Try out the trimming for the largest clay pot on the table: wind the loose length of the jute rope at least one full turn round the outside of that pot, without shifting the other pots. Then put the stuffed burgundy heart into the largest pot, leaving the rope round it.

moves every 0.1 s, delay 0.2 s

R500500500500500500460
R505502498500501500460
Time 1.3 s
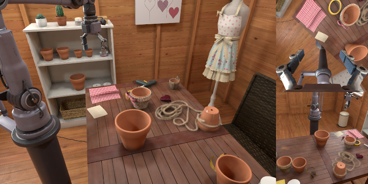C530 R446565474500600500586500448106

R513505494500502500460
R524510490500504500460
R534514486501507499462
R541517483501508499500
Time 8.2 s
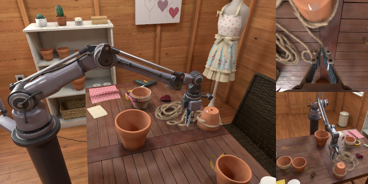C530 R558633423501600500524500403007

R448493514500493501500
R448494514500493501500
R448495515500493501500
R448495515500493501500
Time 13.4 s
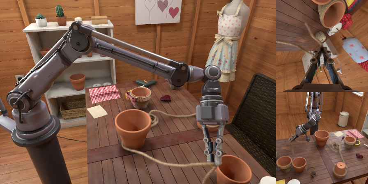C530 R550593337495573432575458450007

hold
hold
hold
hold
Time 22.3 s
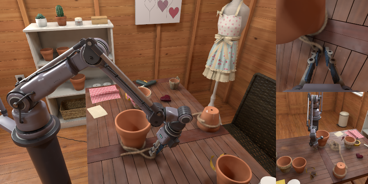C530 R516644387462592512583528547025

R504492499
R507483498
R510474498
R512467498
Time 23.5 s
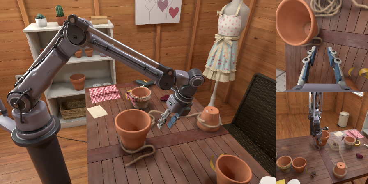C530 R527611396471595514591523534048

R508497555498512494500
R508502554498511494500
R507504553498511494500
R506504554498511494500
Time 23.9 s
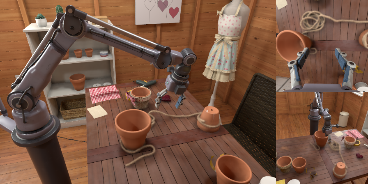C530 R531604418482597514597516516083

R507504555498511495500
R507504555498511495500
R507504554498511494500
R507504554498511494500
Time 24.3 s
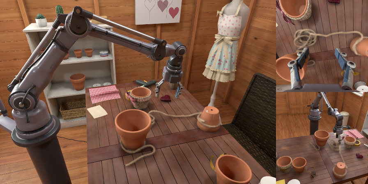C530 R534606441492599512600509499083

R507507553498511494500
R506511552498511495500
R507517548498510495500
R507522542498508496500
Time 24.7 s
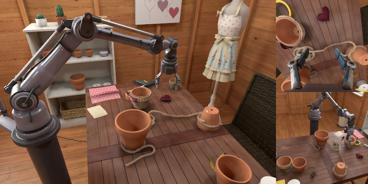C530 R537608464502600509598500483083

R506528536
R505532530500501499500
R504534524
R504534520
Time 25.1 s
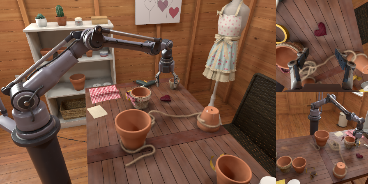C530 R540617483508600505596494472083

R503528514
R502520510
R501511504
hold
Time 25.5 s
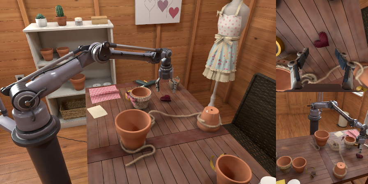C530 R542631491508600505596494472083

R500500500
hold
R501500501
R503502505502500498500
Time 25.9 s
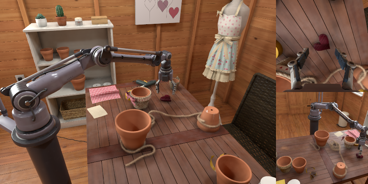C530 R542634493508600506596494472083

R504504508503500496500
R503509507503500497500
R502514504
R501516501
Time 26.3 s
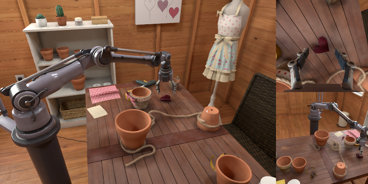C530 R543635495512599508595491472083

R500516500
R500515500
R500513500
R500508500
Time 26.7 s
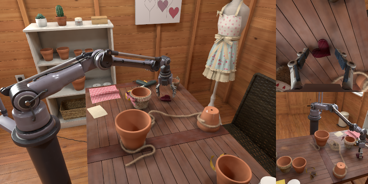C530 R544642495512599509595491472083

hold
R500500500
R500499500500500500460
R500500500500500500460
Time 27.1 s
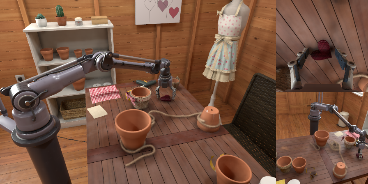C530 R544645495512599509595491472083

R500500500500500500460
R500500500500500500460
R500500500500500500490
R500500500500500500490
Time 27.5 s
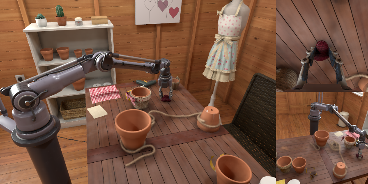C530 R544645495512599509595491472036

hold
hold
R500500500500500500497
hold
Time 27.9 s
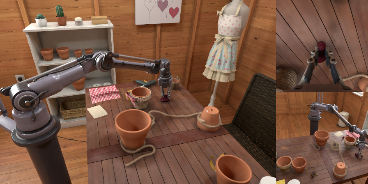C530 R544645495512599509595491472018

R500499500
R500494499
R499487498
R498479497
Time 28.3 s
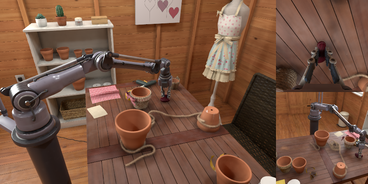C530 R544644495512599509595491472017

R498473496
R498471496
R498472496
R498478497
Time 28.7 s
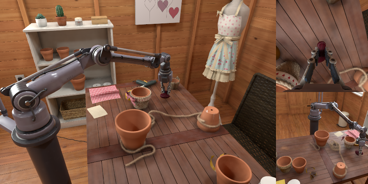C530 R543635494512599509595491471017

R499484498
R500492499
hold
R500500500
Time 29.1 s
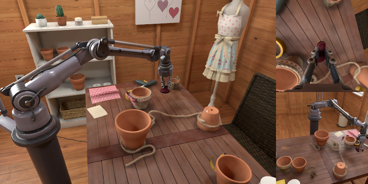C530 R542626493512599509595491472017

hold
R499499499
R497493495
R494486489499500500500
R490477481499500501500
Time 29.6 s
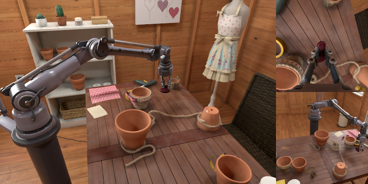C530 R542625493512599509595491472017

R486469475499500502500
R483465469499500502500
R480465464498500502500
R479470460498500502500
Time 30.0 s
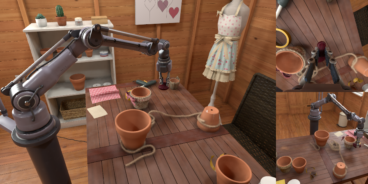C530 R537614484510599508596492472017

R477475458498500502500
R475482455
R474487453498500502500
R474492453498500503500
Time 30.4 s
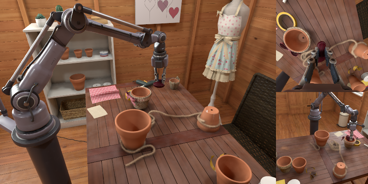C530 R527602466508600506596494472017

R474495452
R474497452499500502500
R474497452498500502500
R474497452498500502500
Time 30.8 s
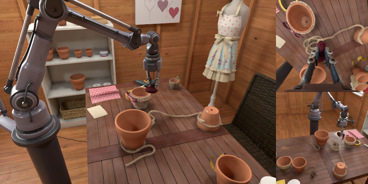C530 R516599446506600504596496472017

R474497451498500502500
R474497452498500502500
R474499452498500502500
R476507456498500502500
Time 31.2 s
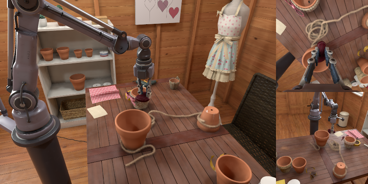C530 R504598425503600502596498472017

R480517462498500502500
R487530476
R493539488
R498543496
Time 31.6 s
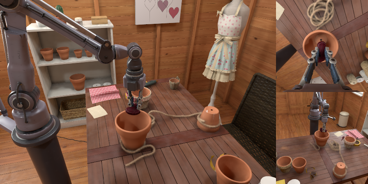C530 R495603407501600500596500472017

R500544499
R501542501
R500538501
R500532500
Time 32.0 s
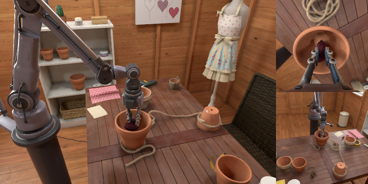C530 R494621406500600500596500472017

R500525500
R500520500
R500517500
R500510500
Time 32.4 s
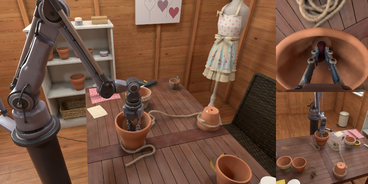C530 R494635406500600500596500472017

hold
hold
hold
R500500500500500500534
hold
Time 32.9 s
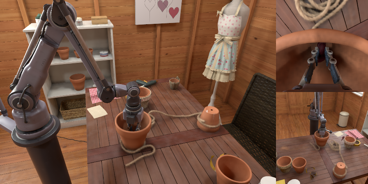C530 R494638406500600500596500472017

hold
hold
hold
hold
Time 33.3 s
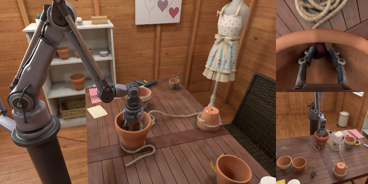C530 R494638406500600500596500472051

R500495500
R500487500
R500475500
R500464500
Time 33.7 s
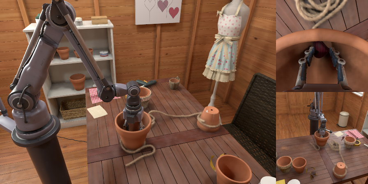C530 R494637406500600500596500472051

R500456500
R500451500
R500447500
R500446500
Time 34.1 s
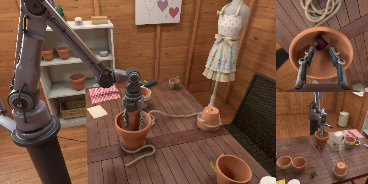C530 R494621406500600500596500472051

R500449501
R500453501
R500462500500500500540
R500472500500500500540
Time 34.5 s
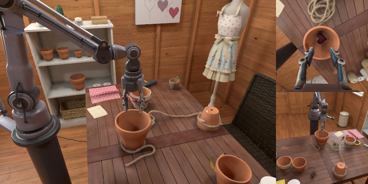C530 R494599406500600500596500472051

R500484500500500500540
R500493500500500500540
R500498500500500500522
hold
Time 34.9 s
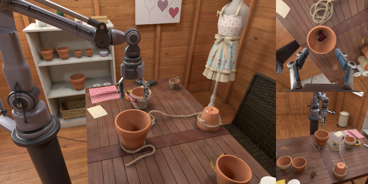C530 R494588406500600500596500472096

hold
hold
hold
hold
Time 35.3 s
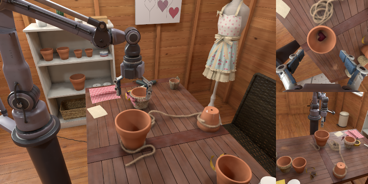C530 R494588406500600500596500472106

hold
hold
hold
hold
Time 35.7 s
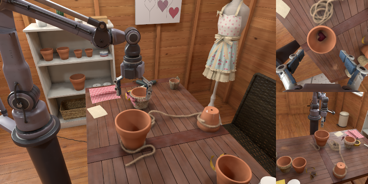C530 R494588406500600500596500472106

hold
hold
hold
hold
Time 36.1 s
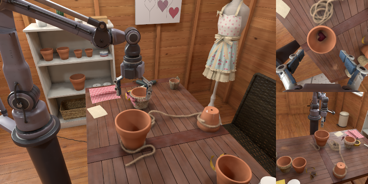C530 R494588406500600500596500472106

done
